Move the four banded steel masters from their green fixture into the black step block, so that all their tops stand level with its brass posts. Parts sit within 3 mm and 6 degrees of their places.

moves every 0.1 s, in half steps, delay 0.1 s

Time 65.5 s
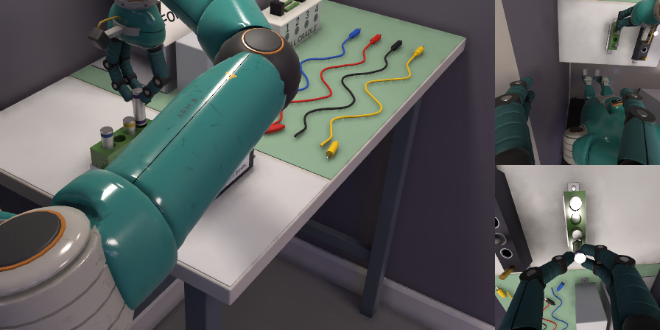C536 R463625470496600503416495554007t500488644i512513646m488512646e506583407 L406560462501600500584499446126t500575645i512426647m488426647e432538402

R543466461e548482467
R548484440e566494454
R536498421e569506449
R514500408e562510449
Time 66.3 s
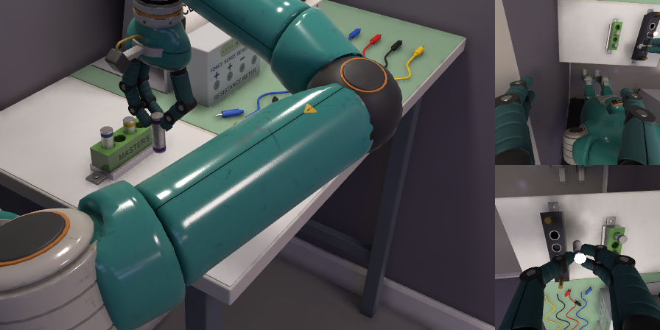C536 R476620437495600505416493554007t500488644i512513646m488512646e531582385 L406560462501600500584499446126t500575645i512426647m488426647e432538402

R546522464
R525526484
R509522496
R502512499
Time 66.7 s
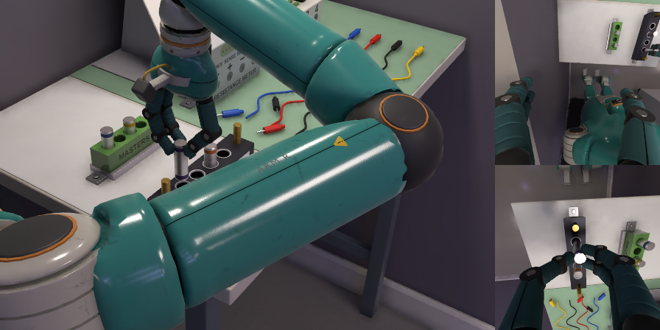C536 R483625432494600504416493554007t500488644i512513646m488512646e536584378 L406560462501600500584499446126t500575645i512426647m488426647e432538402

R500502500
hold
hold
R500504500501500502500
R503508500504500502500
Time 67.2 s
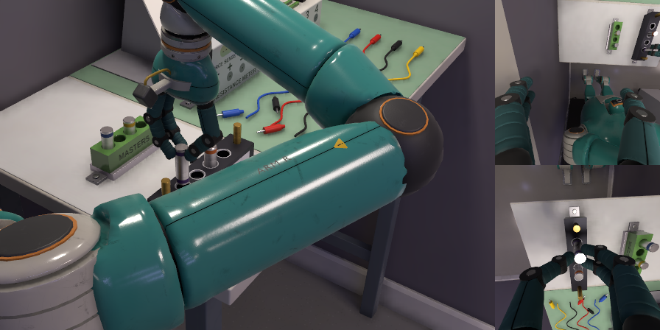C536 R483626432494600504416493554007t500488644i512513646m488512646e537586377 L406560462501600500584499446126t500575645i512426647m488426647e432538402

R503512500
R502516499
R500522500
R500526500
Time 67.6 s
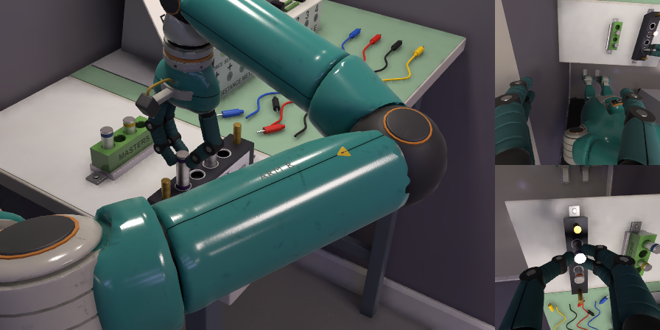C536 R483630432494600505416492554007t500488644i512513646m488512646e537588376 L406560462501600500584499446126t500575645i512426647m488426647e432538402

R500526500
R500520500
R500510500
hold
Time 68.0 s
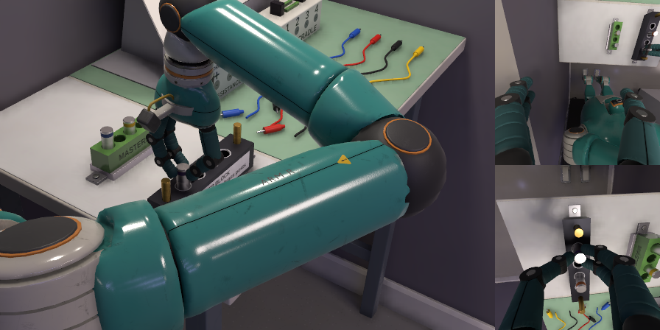C536 R483634432494600505416492554007t500488644i512513646m488512646e538590376 L406560462501600500584499446126t500575645i512426647m488426647e432538402

hold
Rt500506497i500495498m500496498
Rt500499500i500499500m500499500
Rt500498500i500501500m500502500
Rt500498500i500503500m500503500
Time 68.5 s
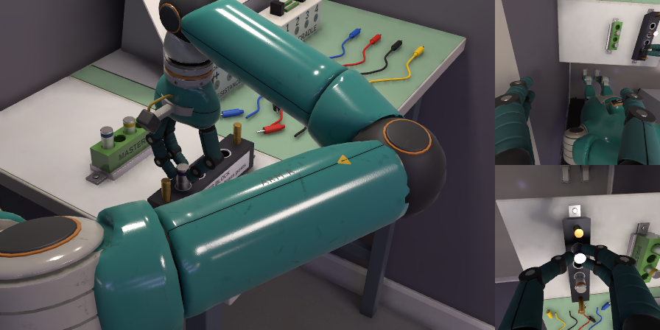C536 R483634432494600505416492554010t500486644i512514646m488513646e538590376 L406560462501600500584499446126t500575645i512426647m488426647e432538402

Rt500497500i500504500m500504500
Rt500497500m500504500
Ri500503500
Rt500498500i500501500m500502500
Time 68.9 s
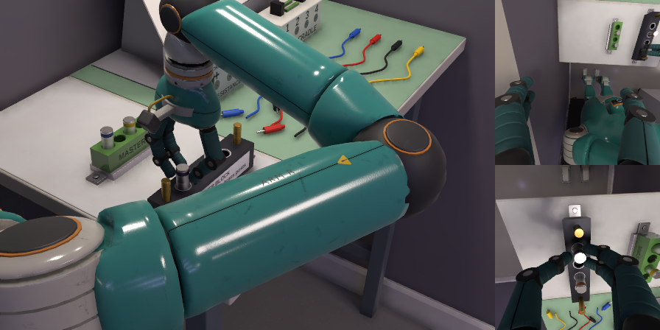C536 R483634432494600505416492554016t500483645i512517646m488516646e538590376 L406560462501600500584499446126t500575645i512426647m488426647e432538402

R500490500t500498500i500501500m500502500
R500472500t500498501m500502501
R485460511t500498501
R456460532
